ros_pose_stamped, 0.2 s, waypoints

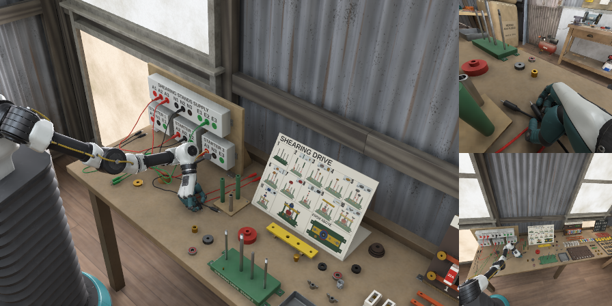R 351 -630 0, 1 -49 -87, -100 -2 0, 17, tips 17 23 106, 17 67 108, 6 44 74, -10 40 66, -21 39 59. Base. Camera -831 -1340 1271, 72 36 -59, 44 -90 0
pose: {position: {x: 0.3506, y: -0.6302, z: -0.0005}, orientation: {x: 0.691, y: -0.678, z: 0.179, w: 0.177}}
gripper: {position: 0.0173}
thumb: {thumb_x: 0.0168, thumb_y: 0.0233, thumb_z: 0.1061}
index: {index_x: 0.0172, index_y: 0.0674, index_z: 0.1079}
middle: {middle_x: 0.0060, middle_y: 0.0438, middle_z: 0.0738}
ring: {ring_x: -0.0101, ring_y: 0.0402, ring_z: 0.0657}
little: {little_x: -0.0211, little_y: 0.0389, little_z: 0.0592}
base: {forward: 0.0000, left: 0.0000, turn_left: 0.000}

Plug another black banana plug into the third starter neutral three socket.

pose: {position: {x: 0.3504, y: -0.6302, z: -0.0017}, orientation: {x: 0.691, y: -0.678, z: 0.178, w: 0.177}}
gripper: {position: 0.0103}
thumb: {thumb_x: 0.0177, thumb_y: 0.0280, thumb_z: 0.1060}
index: {index_x: 0.0181, index_y: 0.0630, index_z: 0.1075}
middle: {middle_x: 0.0063, middle_y: 0.0440, middle_z: 0.0737}
ring: {ring_x: -0.0101, ring_y: 0.0402, ring_z: 0.0654}
little: {little_x: -0.0208, little_y: 0.0390, little_z: 0.0592}
